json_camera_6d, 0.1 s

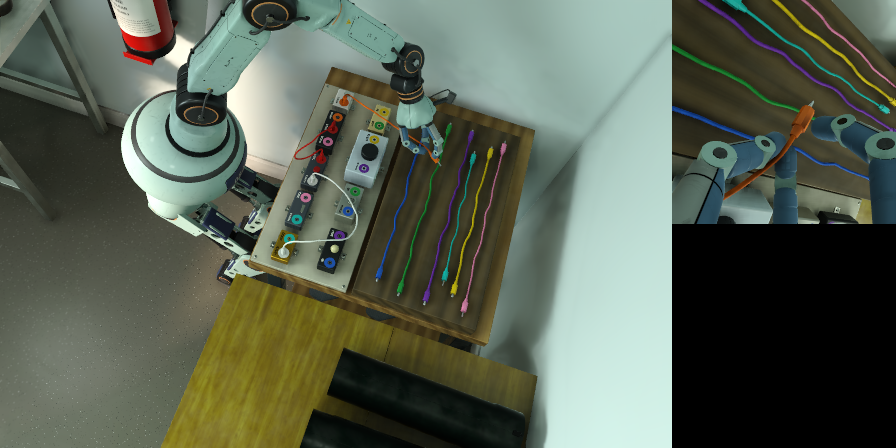R 220 -186 1506, 29 72 63, -34 69 -64, 14, tips 0 -7 146, 29 17 147, -3 3 142. Base. Camera 2196, 8 -42 -90
{"arm": {"position": [0.220, -0.186, 1.506], "rotation": [0.895, 0.031, -0.446, -0.342, 0.688, -0.640], "gripper": 0.014, "thumb": [0.000, -0.007, 0.146], "index": [0.029, 0.017, 0.147], "middle": [-0.003, 0.003, 0.142]}, "base": [0.000, 0.000, 0.000]}

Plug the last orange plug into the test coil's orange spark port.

{"arm": {"position": [0.223, -0.182, 1.505], "rotation": [0.887, 0.018, -0.461, -0.348, 0.683, -0.642], "gripper": 0.000, "thumb": [0.000, -0.002, 0.144], "index": [0.030, 0.017, 0.147], "middle": [0.001, 0.000, 0.140]}, "base": [0.000, 0.000, 0.000]}
